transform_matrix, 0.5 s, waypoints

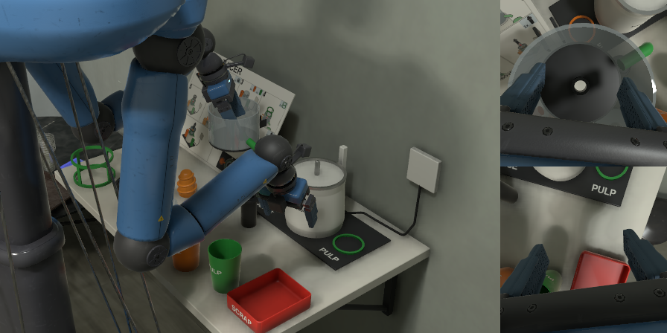R 400 -230 184, 41 9 -91, 23 -97 0, 94. L 565 64 249, 24 -31 -92, -80 -60 0, 91. Base. Camera -670 -1006 1108, 66 55 -52, 64 -77 0
right matrix: 0.882 0.225 0.414 0.400 0.205 -0.974 0.094 -0.230 0.425 0.002 -0.905 0.184; gripper: 0.094
left matrix: 0.547 -0.803 0.237 0.565 -0.739 -0.597 -0.314 0.064 0.393 -0.004 -0.919 0.249; gripper: 0.091
base: 0.000 0.000 0.000

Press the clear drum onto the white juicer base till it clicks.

right matrix: 0.882 0.226 0.414 0.400 0.205 -0.974 0.095 -0.230 0.425 0.001 -0.905 0.184
left matrix: 0.554 -0.795 0.245 0.596 -0.730 -0.606 -0.316 -0.052 0.400 -0.004 -0.916 0.286; gripper: 0.094
